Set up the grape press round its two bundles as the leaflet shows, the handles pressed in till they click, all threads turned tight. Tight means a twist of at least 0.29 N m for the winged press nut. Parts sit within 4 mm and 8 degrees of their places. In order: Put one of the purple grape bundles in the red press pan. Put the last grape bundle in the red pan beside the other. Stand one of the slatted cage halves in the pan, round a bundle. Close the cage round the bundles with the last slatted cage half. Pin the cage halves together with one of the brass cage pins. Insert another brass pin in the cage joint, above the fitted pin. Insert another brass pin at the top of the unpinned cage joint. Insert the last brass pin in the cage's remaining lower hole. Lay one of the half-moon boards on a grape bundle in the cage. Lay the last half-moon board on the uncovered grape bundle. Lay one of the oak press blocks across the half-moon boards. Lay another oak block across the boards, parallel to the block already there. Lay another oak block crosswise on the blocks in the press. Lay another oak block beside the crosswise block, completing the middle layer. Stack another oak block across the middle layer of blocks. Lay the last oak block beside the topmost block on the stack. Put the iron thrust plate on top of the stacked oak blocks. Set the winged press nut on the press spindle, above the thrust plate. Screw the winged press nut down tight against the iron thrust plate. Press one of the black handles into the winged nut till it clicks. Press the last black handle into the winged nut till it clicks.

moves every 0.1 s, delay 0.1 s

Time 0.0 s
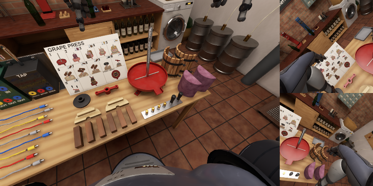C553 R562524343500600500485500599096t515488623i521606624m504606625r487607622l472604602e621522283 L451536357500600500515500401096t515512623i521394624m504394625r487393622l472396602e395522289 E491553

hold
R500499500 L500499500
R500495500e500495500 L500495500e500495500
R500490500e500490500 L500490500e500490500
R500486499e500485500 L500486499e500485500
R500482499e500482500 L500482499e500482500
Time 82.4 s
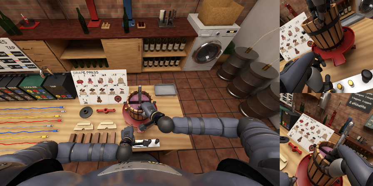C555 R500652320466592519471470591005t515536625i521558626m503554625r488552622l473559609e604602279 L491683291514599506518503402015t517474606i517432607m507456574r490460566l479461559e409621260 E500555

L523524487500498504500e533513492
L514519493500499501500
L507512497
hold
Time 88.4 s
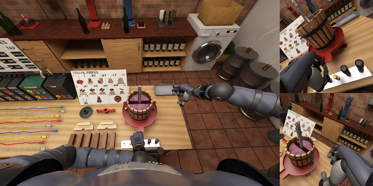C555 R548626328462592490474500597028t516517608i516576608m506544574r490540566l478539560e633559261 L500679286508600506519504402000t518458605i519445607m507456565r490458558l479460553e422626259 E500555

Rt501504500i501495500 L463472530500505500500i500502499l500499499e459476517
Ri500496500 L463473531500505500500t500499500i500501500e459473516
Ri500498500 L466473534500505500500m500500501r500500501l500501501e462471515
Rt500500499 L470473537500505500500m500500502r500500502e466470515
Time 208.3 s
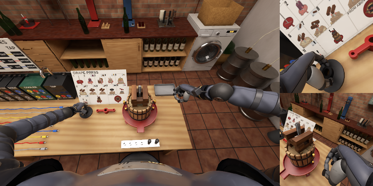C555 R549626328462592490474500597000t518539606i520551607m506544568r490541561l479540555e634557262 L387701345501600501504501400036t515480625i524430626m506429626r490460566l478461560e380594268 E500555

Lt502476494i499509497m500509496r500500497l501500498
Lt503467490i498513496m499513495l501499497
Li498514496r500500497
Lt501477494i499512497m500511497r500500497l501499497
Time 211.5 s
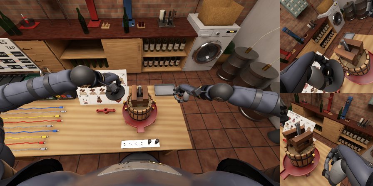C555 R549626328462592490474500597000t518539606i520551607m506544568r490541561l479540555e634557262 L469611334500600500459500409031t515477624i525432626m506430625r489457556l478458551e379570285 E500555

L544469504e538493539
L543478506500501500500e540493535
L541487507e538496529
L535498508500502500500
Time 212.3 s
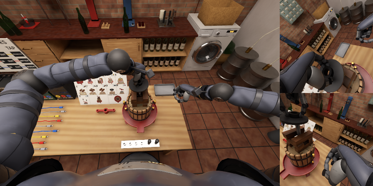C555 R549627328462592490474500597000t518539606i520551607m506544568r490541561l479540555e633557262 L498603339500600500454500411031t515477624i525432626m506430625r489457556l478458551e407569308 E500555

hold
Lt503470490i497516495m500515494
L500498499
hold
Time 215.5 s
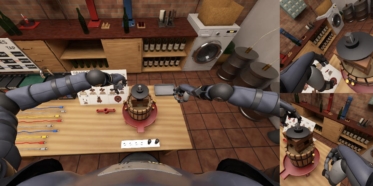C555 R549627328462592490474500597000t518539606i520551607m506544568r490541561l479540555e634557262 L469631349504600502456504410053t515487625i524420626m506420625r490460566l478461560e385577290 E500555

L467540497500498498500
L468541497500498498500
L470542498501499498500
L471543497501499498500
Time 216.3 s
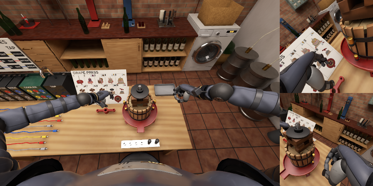C555 R549626328462592490474500597000t518539606i520551607m506544568r490541561l479540555e634557262 L442668346510599503460506409053t515487625i524420626m506420625r490460566l478461560e377584273 E500555

L475545497501499499500e507515496
L477542498501499499500
L481537500
L487527502
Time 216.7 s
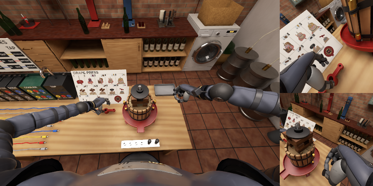C555 R549626328462592490474500597000t518539606i520551607m506544568r490541561l479540555e634557262 L432687345512599503461508408053t515487625i524420626m506420625r490460566l478461560e380590272 E500555

L492517502
L495508502
L498503501
hold
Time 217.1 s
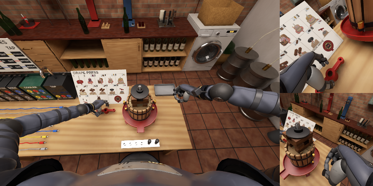C555 R549627328462592490474500597000t518539606i520551607m506544568r490541561l479540555e634557262 L429694346512599504461508408053t515487625i524420626m506420625r490460566l478461560e383593274 E500555

hold
L500503500500499500500
L501508500
L501514500
L500516500500499500500t500496500i500504500m500504501
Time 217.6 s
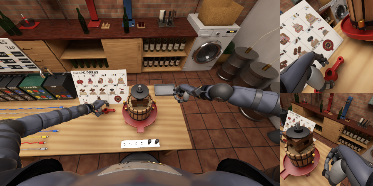C555 R549627328462592490474500597000t518539606i520551607m506544568r490541561l479540555e634557262 L429695346512599504462508408053t515487625i524420626m506420625r490460566l478461560e384594274 E500555

L500514500t500495500i500505500
L500510500t500495500i500505500m500505500
L500505500t500496500i500505500m500506500
Lt500496500i500506500m500506500
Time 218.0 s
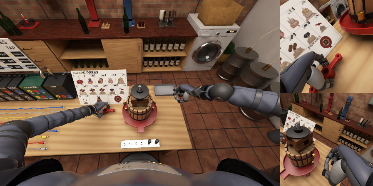C555 R549627328462592490474500597000t518539606i520551607m506544568r490541561l479540555e634557262 L429701346512599504463508408044t515483625i524424626m506424626r490460566l478461560e387598275 E500555

Lt499496500i500506500m500505500
Lt499496500i500506500m500506500
Lt500499500i500501500m500501500
Lt501490498i499505499m500505498r500500499l501499499
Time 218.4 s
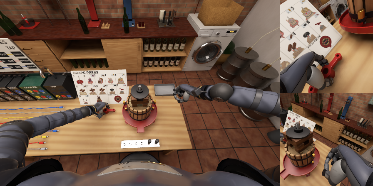C555 R549627328462592490474500597000t518539606i520551607m506544568r490541561l479540555e634557262 L429702346512599504463508408035t515480625i524430626m506429626r490460566l478461560e388598275 E500555

Lt502480495i499509497m500509496r500500497l501500497
Lt502473492i499513496m500512495l501500497
Lm499512495r500500497l501500497
Lt502474492i498514496m499514495r500500497l501500497
L500498500
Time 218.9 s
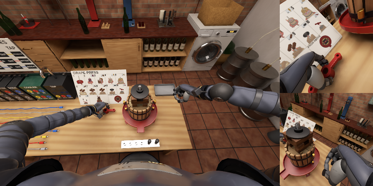C555 R549627328462592490474500597000t518539606i520551607m506544568r490541561l479540555e634557262 L429702346512599504463508408031t516477624i524431625m506430625r490460562l479461556e388598275 E500555

L501493499r500500497l500500498
L502485498
L505471498500499500500r500499497l500499498
L508458496
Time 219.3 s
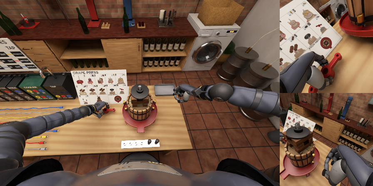C555 R549627328462592490474500597000t518539606i520551607m506544568r490541561l479540555e634557262 L430698345512599504463508407031t516477624i524432625m506430625r490460559l479461554e386597273 E500555

L512450495500497500500
L515448495500495500500r500499499l500499499
L519448497500494500500e488487492
L522448498499492500500e492489498
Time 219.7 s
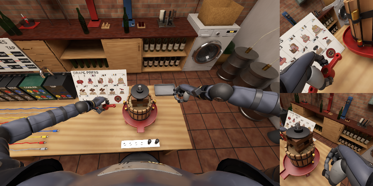C555 R549626328462592490474500597000t518539606i520551607m506544568r490541561l479540555e634557262 L435677344511599504468508405031t516478624i524432625m506430625r490459557l479459552e378591266 E500555

L524448499499491500500r500499499l500499499e496492501
L525450499499491500500e499495505
L525450499500491500500e502496509
L525450499500491501500r499499499e505498513
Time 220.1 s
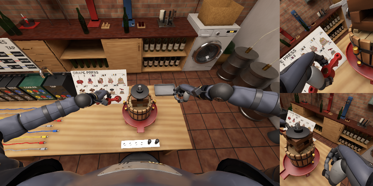C555 R549626328462592490474500597000t518539606i520551607m506544568r490541561l479540555e634557262 L446655343511599505482507402031t516478624i524432625m506431625r490458556l478458551e376587266 E500555

L524450499499491501500e508499518
L525450499499491500500e512500522
L527451499499492500500e516501526
L530452499500493501500e522503531
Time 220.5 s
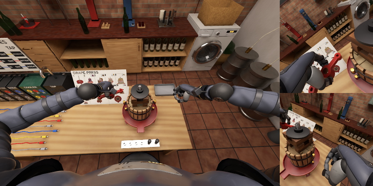C555 R549626328462592490474500597000t518539606i520551607m506544568r490541561l479540555e634557262 L456633343509599506496506400031t516478624i524432625m506431625r489458556l478458551e379587273 E500555

L534455498500494501500e528503536
L537458498499495500500e534501539
L541462498499497500500e538500539
L544465497e544497538
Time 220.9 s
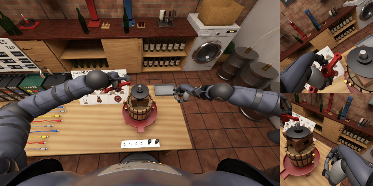C555 R549626328462592490474500597000t518539606i520551607m506544568r490541561l479540555e634557262 L471614342508599506504506400031t516478624i524432625m506431625r489458556l478458551e390588288 E500555

L546469497e546494536
L545472497e547493532
L541483497e543496524
L535495497e535499515
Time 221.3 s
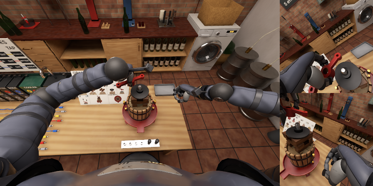C555 R549627328462592490474500597000t518539606i520551607m506544568r490541561l479540555e633557262 L490602341508599506504506400031t516478624i524432625m506431625r489458556l478458551e410586303 E500555

L524504497500499500500e523501508
L514507498e513503503
L505505499
hold
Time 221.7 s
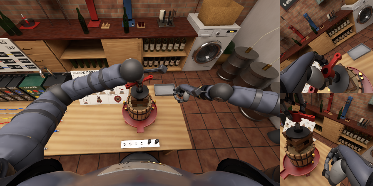C555 R549627328462592490474500597000t518539606i520551607m506544568r490541561l479540555e633557262 L499604340508600506505506400031t516478624i524432625m506431625r489458556l478458551e421587307 E500555

hold
L500498499t501474492m500513496r500499500
hold
hold
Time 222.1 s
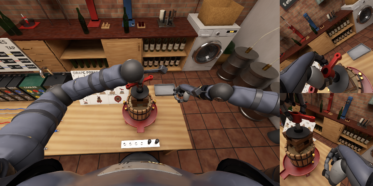C555 R549626328462592490474500597000t518539606i520551607m506544568r490541561l479540555e634557262 L499605340508600506505506400031t515477624i524432625m506430625r490457556l478458551e421587307 E500555

L500502499500501499500
L499505500500502499500
L498507500500502499500
L499507500
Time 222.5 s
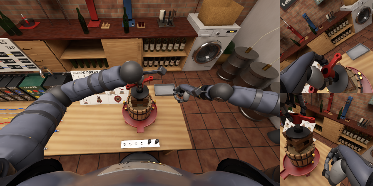C555 R549626328462592490474500597000t518539606i520551607m506544568r490541561l479540555e633557262 L499606340509599506504506400031t515477624i524432625m506430626r490457556l478458551e420588306 E500555

L500507499
L500506499
L500503500
hold
